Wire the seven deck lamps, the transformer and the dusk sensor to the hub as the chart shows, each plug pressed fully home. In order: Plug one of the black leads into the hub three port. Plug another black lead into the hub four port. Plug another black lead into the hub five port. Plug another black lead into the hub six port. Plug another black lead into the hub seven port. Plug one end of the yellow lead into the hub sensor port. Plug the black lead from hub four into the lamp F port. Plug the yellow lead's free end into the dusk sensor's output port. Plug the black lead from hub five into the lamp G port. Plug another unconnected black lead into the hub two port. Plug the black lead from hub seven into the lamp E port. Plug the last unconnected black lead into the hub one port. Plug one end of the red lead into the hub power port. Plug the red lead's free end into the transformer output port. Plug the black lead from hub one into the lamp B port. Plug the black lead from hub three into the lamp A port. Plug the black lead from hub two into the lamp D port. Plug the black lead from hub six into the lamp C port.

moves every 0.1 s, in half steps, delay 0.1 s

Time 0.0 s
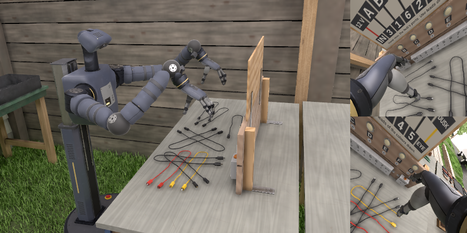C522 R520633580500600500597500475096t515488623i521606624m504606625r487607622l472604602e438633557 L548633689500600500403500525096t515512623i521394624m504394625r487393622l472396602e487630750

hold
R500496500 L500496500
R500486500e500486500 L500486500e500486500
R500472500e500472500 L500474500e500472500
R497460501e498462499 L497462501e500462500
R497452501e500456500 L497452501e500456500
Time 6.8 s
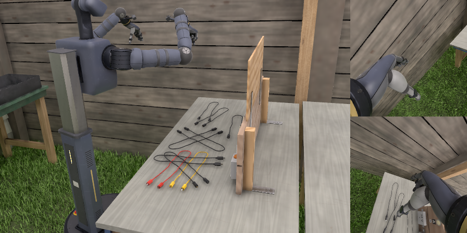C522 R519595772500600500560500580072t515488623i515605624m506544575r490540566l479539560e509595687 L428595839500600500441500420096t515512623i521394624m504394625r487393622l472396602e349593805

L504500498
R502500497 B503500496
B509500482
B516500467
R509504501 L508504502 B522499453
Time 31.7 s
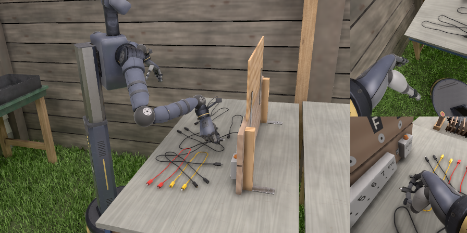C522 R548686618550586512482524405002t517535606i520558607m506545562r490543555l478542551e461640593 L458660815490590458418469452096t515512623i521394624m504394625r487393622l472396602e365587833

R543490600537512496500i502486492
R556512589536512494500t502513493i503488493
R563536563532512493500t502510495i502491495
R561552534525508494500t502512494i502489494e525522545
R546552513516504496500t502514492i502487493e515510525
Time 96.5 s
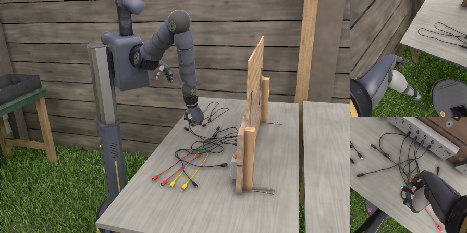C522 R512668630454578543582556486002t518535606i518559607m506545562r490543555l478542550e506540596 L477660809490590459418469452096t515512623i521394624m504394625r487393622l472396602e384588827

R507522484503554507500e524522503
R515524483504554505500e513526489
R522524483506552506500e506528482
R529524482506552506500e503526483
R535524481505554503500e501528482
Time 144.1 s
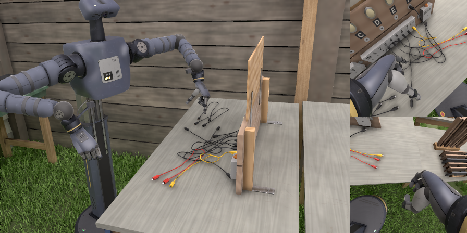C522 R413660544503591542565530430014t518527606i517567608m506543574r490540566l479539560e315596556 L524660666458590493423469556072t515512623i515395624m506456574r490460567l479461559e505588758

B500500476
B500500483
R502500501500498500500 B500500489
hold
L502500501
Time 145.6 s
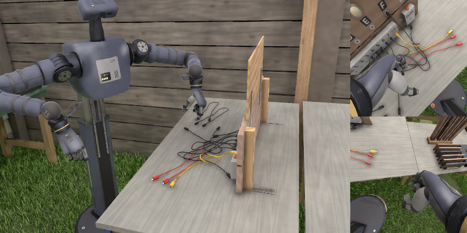C522 R401660543506591542559530425014t518527606i517567608m506543574r490540566l479539560e307595562 L514659639450586505431457558049t515499624i515414621m506456574r490460567l479461559e520613729

L458522387504492505500i501509498e504554372
L461528389499490502500t501489491i501505500
L466532389494488499500t500489497i500505500
L467538392490488494500i500501499
L468544393486486492500t500498499i501507498m500500499r500500498
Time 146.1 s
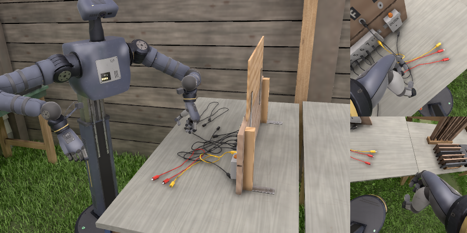C522 R401660543507591542559530425014t518527606i517567608m506543574r490540566l479539560e307595562 L502666605444583503429450550022t517480607i517430608m506456574r490460567l479461559e520629695

L471552397481484489500t500503500i500502500m500501500r500500499
L473558400477484484500t501499500
L472566406473482479500t501497500m500500501r500500501
L474574415469480477500t501496500
L476582427469480474500t500494498i501507497m500499498r500500499l500500499e441550474
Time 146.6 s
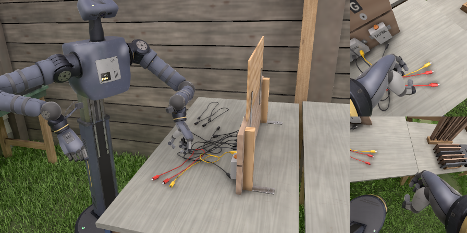C522 R401660543506591542559530425014t518527606i517567608m506543574r490540566l479539560e306595562 L495681576456588482417468546016t517476607i517433608m506457574r490460566l479461559e510640676

L478584443467480473500t500499500i500501500m500499500r499500500l500500501e439550482
L484568465472484476500i500499500m500500501
L490548482480490483500m500500501r500500501
L497526493
L500512500497498498500
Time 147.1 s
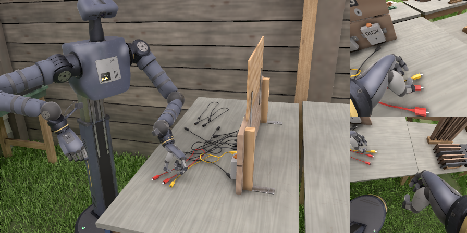C522 R401660543507591542559530425014t518527606i517567608m506543574r490540566l479539560e306596562 L491699561479587455407497537013t517473606i517433607m506456575r490460566l478461560e495651670

L501502503
hold
L501500503500498500500
L497500501500486500500
L496502500500474500500
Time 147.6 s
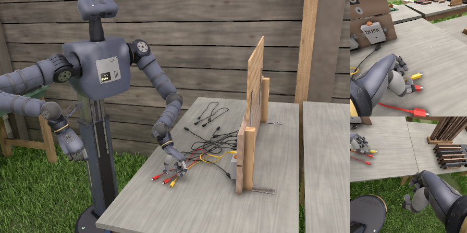C522 R401660543507591542559530425014t518527606i517567608m506543574r490540566l479539560e306596562 L491700561480587454407498536014t517473606i517433607m506456574r490460566l478461560e494652671

L494502499500468500500
L493504500501466498500
L494502499501466498500e465506472
L495504497500470500500
L498516485500482500500
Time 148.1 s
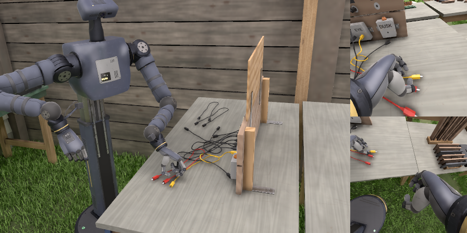C522 R401660543507591542559530425014t518527606i517567608m506543574r490540566l479539560e307595562 L490701560494587451400498508014t517473606i517433607m506456574r490460566l478461560e485655665

L501530475
L500532477
L498528487
L498524496
L499520502
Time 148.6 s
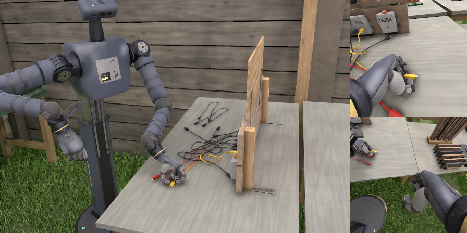C522 R401660543507591542559530425014t518527606i517567608m506543574r490540566l479539560e307595562 L490707556498587450400498500014t517473606i517433607m506456574r490460566l478461560e479655658

hold
Lt497500500
Lt496500500l501500499
Lt495499500
Ll501501499
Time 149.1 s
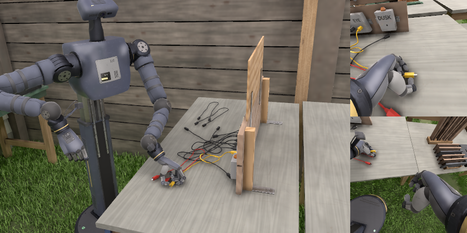C522 R401660543507591542559530425014t518527606i517567608m506543574r490540566l479539560e306595562 L490709555498587450400498500014t520474606i517433607m506456574r490460566l479461560e478655658

Lt495499500r500499500l500501500
L501510505t494499500
hold
Lt495499499i500502500
Lt499500500i500504501
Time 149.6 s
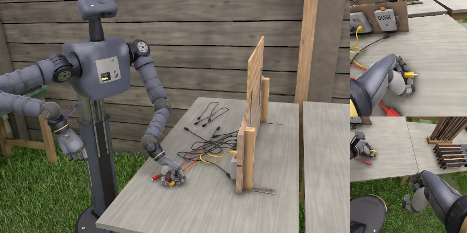C522 R401660543507591542559530425014t518527606i517567608m506543574r490540566l479539560e307595562 L490709555498587450400498500013t517473606i518433607m506456574r490459566l479461559e478655658

Lt500501500
Lt501501501i500504501
Li501505500
hold
Li500505500
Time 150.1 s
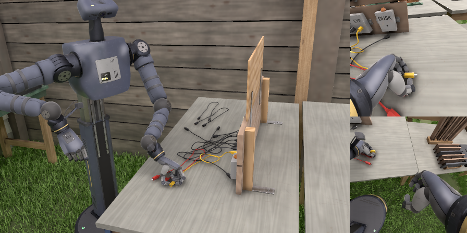C522 R401660543507591542559530425014t518527606i517567608m506543574r490540566l479539560e307595562 L490709556499587450400499500012t517473606i518437608m506456574r490459566l479461559e478655658

L499508502i500504500
Li500504500
Lt500494498i501505498r500500499l500499500
L497508501t501485494i502511493m500500497r500500497l500499498
Lt502478489i504517488l501500497
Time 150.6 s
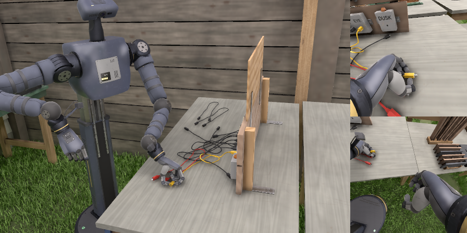C522 R401660543507591542559530425014t518527606i517567608m506543574r490540566l479539560e307595562 L490709556498587450400498500008t518473606i519442607m506456574r490459566l479461559e478655658

Lt502479490i504518489m500500497r500500497l501500497
L501504503m500500497r500500497l501499497
Lt502482492i504516491m500500497l501499498
Lt502482491i504517490m500500497r500500497l500500498
Lt502482490m500500497r500500497l500500498
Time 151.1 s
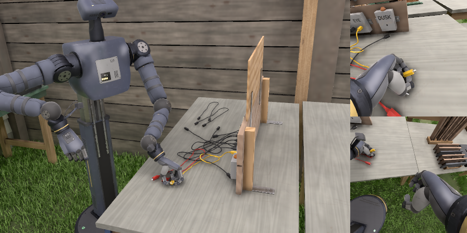C522 R401660543507591542559530425014t518527606i517567608m506543574r490540566l479539560e307595562 L490710556498587450400498500000t518464604i519447605m506456567r490459561l479460555e478655658

Lt502483490i504516490m500499498l500500498
Lt501483490i503515490m500499498r500499497l500499498
Lt502482489i504516489l500499498
L501500498t502481488i504517488
L501494498r499499499l500499499
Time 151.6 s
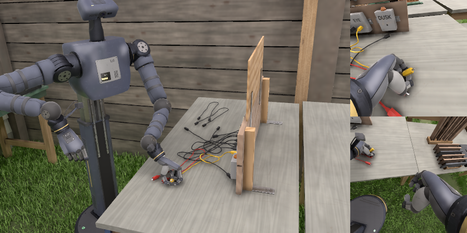C522 R401660543507591542559530425014t518527606i517567608m506543574r490540566l479539560e307595562 L490710556498587450400498500000t519461605i520451606m506455563r490459558l479459552e478655658

L501482498t502481488r499499499
L501468498501498503500t501484491i503514490m500500499l500499499
L504450500503492514500t500489494i502510493r500499498l500499499e517488494
L510434503509486528500t500490495i502509494
L519422507509478543500t501489494r500499499
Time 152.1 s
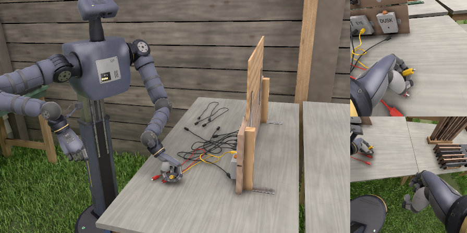C522 R401660543507591542559530425014t518527606i517567608m506543574r490540566l479539560e307595562 L490703556496587451400494497000t519460606i520451607m506455562r490458556l478458551e480654658

L528418512508470553500t501486492i502511492
L544424519502464555500t502484490i503513490m500500501
L557434525498460550500t502482488i503514489e528484500
L570450530493458543500t502480487i504516487e546482513
L577462532490456533500t502480486i504517486e561478527
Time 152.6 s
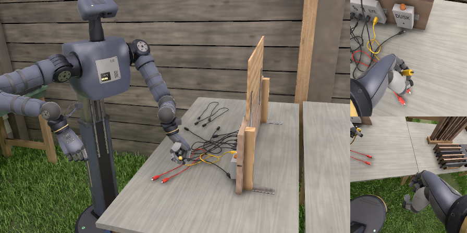C522 R401660543507591542559530425014t518527606i517567608m506543574r490540566l479539560e307595562 L499683560472581448418452470000t519460606i520451607m507455562r490457555l478458550e486650656

L584476531489454522500e565474532
L585486525491452515500t502484490i503513490e545480527
L584496520493450508500t502485491i503512491r500500501l500501501e519490511
L579506512497448498500t502483489i503514489e505492496
L553510506500462496500t502481487i504516487
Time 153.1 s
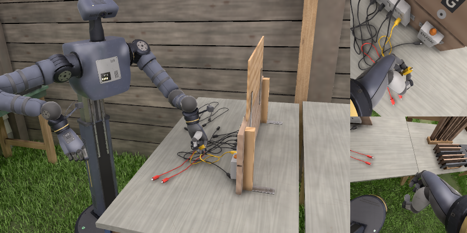C522 R401660543507591542559530425014t518527606i517567608m506543574r490540566l479539560e306595562 L521676567484570430448434446000t518460606i520451607m507455563r490457555l478458550e498645662

L521506501
Ll501500500
Lt502482487i504515488
L500500500500500500500t501486490i503512491m500500498r500499498l500499498
L500500500t501490493i502508494m500499497
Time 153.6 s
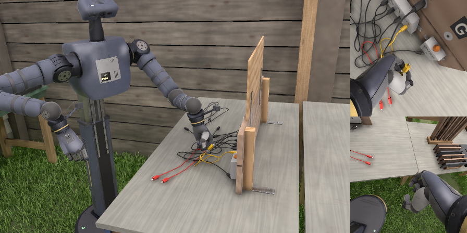C522 R401660543507591542559530425014t518527606i517567608m506543574r490540566l479539560e307595562 L529678567497570429457435438000t518460606i520451607m507455563r490457556l478458551e498644661

Lt500495495i501504496r500499498
Lt500500498i501499499m500499498r499499498l500499498
Lt499501499i500498500m500501501r499500500l501500501
L494502499505504496500t499501500m500502504r500501503l501501503
L484504495510508492500m500502506r500502504l501502504
